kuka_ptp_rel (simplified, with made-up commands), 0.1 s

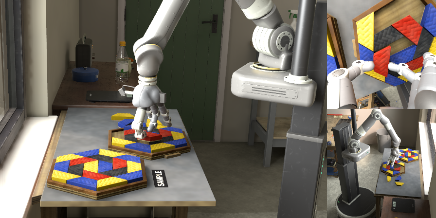R joints -48 36 -2 117 -10 35 130, 390 328 906, 0 -5 -100, -3 -100 5, 33, tips 0 -30 158, 30 114 166, 0 27 160, -30 114 166. Torso joints 836. Base. Camera -270 1809 1465, 36 -89 -28, -92 -39 5

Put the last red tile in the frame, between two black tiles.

PTP_REL {A1 -0.04, A2 0.33, A3 -0.02, A4 0.15, A5 0.18, A6 -0.57, A7 0.17}
GRIP(18.5)
